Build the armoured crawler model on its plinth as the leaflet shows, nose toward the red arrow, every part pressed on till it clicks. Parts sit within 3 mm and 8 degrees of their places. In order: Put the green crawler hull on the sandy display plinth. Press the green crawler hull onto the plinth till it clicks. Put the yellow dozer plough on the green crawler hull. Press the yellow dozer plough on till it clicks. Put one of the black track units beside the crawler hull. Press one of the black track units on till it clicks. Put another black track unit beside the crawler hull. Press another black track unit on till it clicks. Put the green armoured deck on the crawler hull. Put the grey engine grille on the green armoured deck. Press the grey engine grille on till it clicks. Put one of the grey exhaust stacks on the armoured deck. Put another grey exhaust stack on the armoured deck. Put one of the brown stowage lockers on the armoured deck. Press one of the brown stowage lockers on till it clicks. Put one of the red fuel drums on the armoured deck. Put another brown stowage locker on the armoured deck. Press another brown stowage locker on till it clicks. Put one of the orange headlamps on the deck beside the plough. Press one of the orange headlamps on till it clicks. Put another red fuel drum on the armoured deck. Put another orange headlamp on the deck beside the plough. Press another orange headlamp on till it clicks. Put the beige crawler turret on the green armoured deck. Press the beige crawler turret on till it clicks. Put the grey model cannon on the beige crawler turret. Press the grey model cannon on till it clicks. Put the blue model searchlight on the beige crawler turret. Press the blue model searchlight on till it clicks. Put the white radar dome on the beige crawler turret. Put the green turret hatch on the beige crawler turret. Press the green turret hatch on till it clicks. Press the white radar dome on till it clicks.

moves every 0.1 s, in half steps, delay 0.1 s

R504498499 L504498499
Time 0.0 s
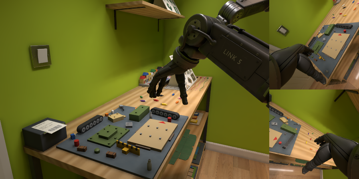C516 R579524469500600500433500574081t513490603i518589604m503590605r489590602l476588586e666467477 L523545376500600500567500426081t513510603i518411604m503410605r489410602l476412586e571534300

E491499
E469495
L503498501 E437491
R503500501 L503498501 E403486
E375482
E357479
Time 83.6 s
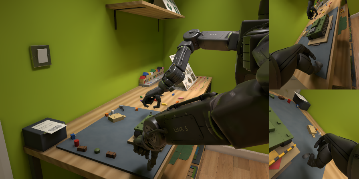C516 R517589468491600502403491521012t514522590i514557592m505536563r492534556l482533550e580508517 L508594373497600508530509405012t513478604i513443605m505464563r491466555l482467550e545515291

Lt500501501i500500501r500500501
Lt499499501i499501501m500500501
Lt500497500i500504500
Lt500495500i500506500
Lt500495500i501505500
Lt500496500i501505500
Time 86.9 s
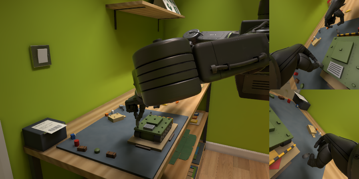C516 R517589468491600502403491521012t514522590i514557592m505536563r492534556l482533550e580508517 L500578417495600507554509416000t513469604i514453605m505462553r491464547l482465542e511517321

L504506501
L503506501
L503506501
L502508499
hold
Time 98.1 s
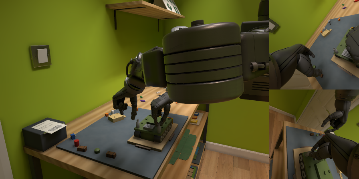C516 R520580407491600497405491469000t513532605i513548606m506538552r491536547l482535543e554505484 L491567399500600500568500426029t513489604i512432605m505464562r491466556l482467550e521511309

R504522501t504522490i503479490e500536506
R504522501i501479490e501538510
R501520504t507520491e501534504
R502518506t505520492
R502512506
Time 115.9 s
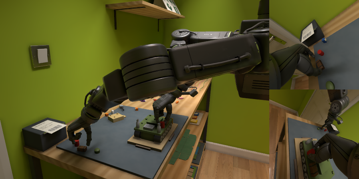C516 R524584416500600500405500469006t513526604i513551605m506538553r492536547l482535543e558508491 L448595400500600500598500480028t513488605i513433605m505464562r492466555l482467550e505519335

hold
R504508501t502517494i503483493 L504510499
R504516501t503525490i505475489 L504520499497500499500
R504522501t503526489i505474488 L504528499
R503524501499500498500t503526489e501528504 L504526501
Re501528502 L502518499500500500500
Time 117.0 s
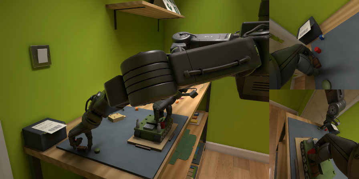C516 R524585416500600500405500469005t513527604i513550605m506538553r492536547l482535543e558511492 L448600400500600500598500480028t513488605i513433605m505464562r492466555l482467550e505522336

hold
hold
hold
hold
hold
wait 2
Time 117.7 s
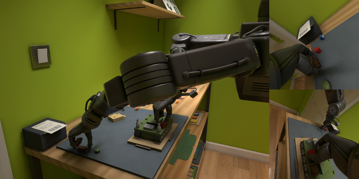C516 R524585416500600500405500469005t513527604i513550605m506538553r492536547l482535543e558512493 L448600400500600500598500480028t513488605i513433605m505464562r492466555l482467550e505523336

L500498500
hold
hold
L503498501
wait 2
R504504501t501514496i502486495 Lt500495500i500505500
R504502501t500499500i500499500
Ri500501500 Lt500495500i500505500
R503502501t500499500i500501500 Lt500495500i500506500
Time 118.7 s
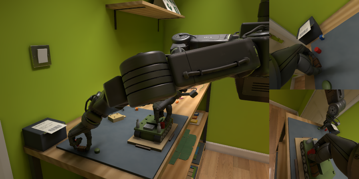C516 R524585416500600500405500469007t513525604i513551605m506538553r492536547l482535543e558512493 L448600400500600500598500480022t513484605i513437605m505464562r492466555l482467550e505523336

Rt500499500i500502500 Lt500495500
Rt500498500i500502500 Lt500495500i500506500
Rt500495500i500506500m500498503r500500502l500498502 Lt500496499
R503498501i500505500m500499503r500499503l500499502 Lt501490497i502511497m500500498r500500498l500500498
R503490503500502500500t500498500m499500505r500498506l501498505 Lt501484495i502516495m500500497
R500478508500506500500m499500505l500500503 L505496503500502500500t501483495i502516495r500500497l501500498
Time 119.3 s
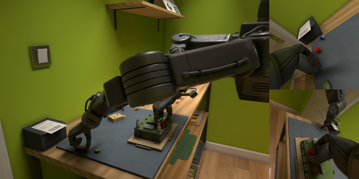C516 R524585416500600500405500469014t513520604i513557605m506537555r492535549l481534544e558512493 L448600400500600500598500480016t513481605i512441606m506464562r492466555l482467550e505523336

R493466532500518500500m500500505r500500503l500500502 L518488509500512500500t501482495i502516495m500500497l501500498
R485458559501532502500m500500502r500500502l500500501 L536474520500528500500m500500497r500500498
R475466596501550502500m500500502r500500502l500500501 L569452539500556500500t501483496r500500498l500500498
R469476621501564502500m500500502l501499503e538488555 L598432557500582500500m500500497r500500498l500500498e510456465
R461490638500574500500e538488549 L623420571500602500500e510450472
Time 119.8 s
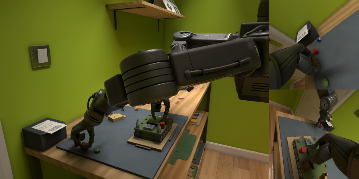C516 R521579424500600500401500484015t513520604i513559605m505537560r492534554l482533548e561509497 L452596403500600499594499467015t513481604i512441605m506464557r492466551l483467547e506521333

R459496645500578500500r500500501l500500501e533474538 L635418577500612500500m500500498r500500498l500499498e509446481
R458500647500578500500e527458527 L640432580502618499500e499452498
R458500647502578499500e520454517 L643450581502620499500m500499498r500499498e494460521
R458502647502578499500e517468514 L643472581502620499500
R458508647503580501500e511474507 L643486581502620499500
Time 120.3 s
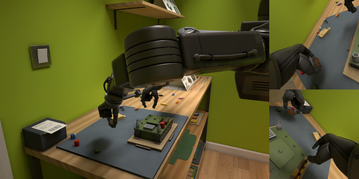C516 R513578452500600499406501535015t513520604i513559605m505537562r492534556l482533550e568504506 L478582418499600499546499411016t513481604i512442605m506463554r492466549l482466544e507511330

R458528647503580501500e503498503 L639496582501618497500
R458546647503580501500e496524499 L631500578501612497500r499499499l500499499
R459566643503578501500e487546493 L610508564501592497500
R461574636503574501500 L581514546501566497500
R469566610503560501500 L550514526501540497500
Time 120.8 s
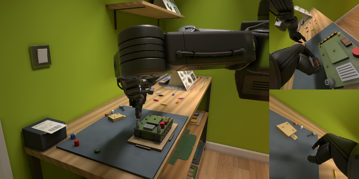C516 R504584481500600499439501579015t513520604i513559605m505537562r492534556l482533550e569504507 L503581433499600499470499404016t513481604i512442605m506463553r491465548l482466543e502511343

R480550577503542501500
R491528545501524502500
hold
R500504506
hold
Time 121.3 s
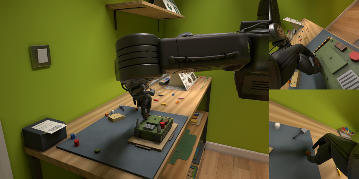C516 R500594497500600500464500593015t513520604i513559605m505537562r492534556l482533550e567512505 L509583436500600500454500411016t513481604i512442605m506463553r491465547l482465543e501514347

hold
hold
L504502499
L504506499
L504512499
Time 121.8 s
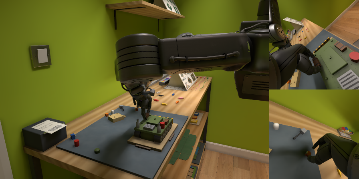C516 R499594497500600500465500593015t513520604i513559605m505537562r492534556l482533550e567512505 L510583436500600500454500411016t513481604i512442605m506463553r491465547l482465543e501514347

L502514499
L502512499
hold
hold
hold
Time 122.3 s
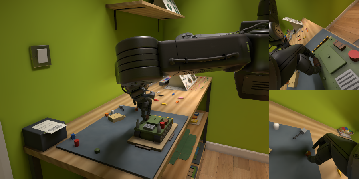C516 R499594497500600500464500593015t513520604i513559605m505537562r492534556l482533550e567512505 L510586436500600500454500411016t513481604i512442605m506463553r491465547l482465543e501516347

hold
R504510501 Lt501491498i501508498
R504522501501502497500 L502500499t501500500i500501500
R504528501 Lt500501500i500499500
R504526499 Lt500502500i500499500
R502516499 Li500498500
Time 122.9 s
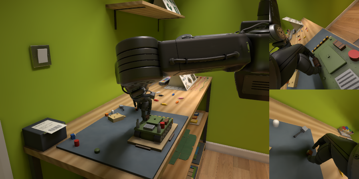C516 R500598497501600500465500594015t513520604i513559605m505537562r492534556l482533550e567514504 L510586436500600500454500411019t513483605i512440605m506463553r491465547l482465543e501516347

L502498499t500502500i500498500
L502490499t500504500i500495500m500501503r500500501l500500502
L504480501m500500505r500501505l500501503
L507470508m500500506l501502503
L512468517500498500500m500500505r500501503l501501504
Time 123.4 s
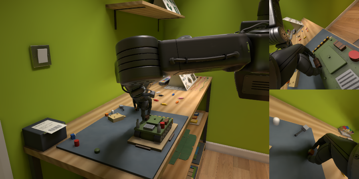C516 R500599497501600500465500594015t513520604i513559605m505537562r492534556l482533550e566516504 L510584436500600500454500411025t513486604i512435605m506463556r491465550l482466545e501515347

L517478528m500500504r500500502
L521492535m500500503r500500502l500500503
L519508528
L512520517r500500502
L506524506
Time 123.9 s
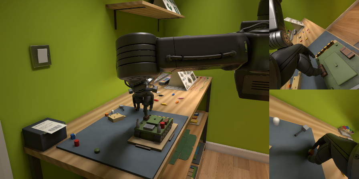C516 R500599497501600500465500594015t513520604i513559605m505537562r492534556l482533550e566516504 L512582441500600500455500411026t513487604i512434605m506463562r491466554l482467549e501514351

L503522501
R502500499 L501522497
Lt500498500
hold
hold
